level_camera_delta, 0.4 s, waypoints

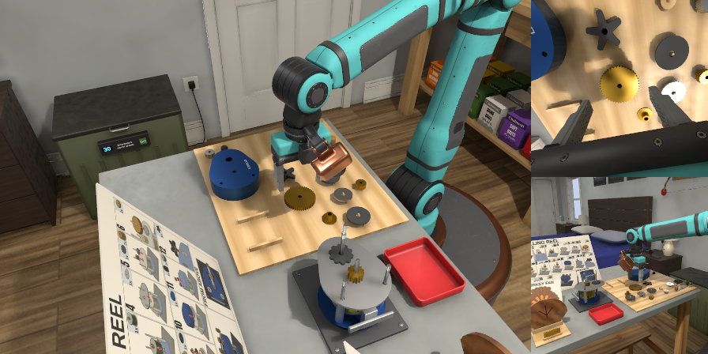R 50 588 650, 0 100 -1, 94 0 33, 82. Camera 1510, -3 66 75, 100 4 0

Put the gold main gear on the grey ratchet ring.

R500551502502499500500
